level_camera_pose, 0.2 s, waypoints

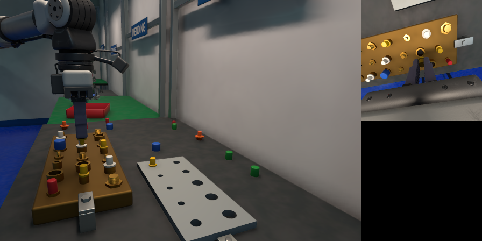R -199 136 465, 1 100 -1, 41 -1 -91, 12. Base. Camera 256, 1 23 97, 100 -3 0
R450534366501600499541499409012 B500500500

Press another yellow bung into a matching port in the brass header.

R440537368501600500540499408000
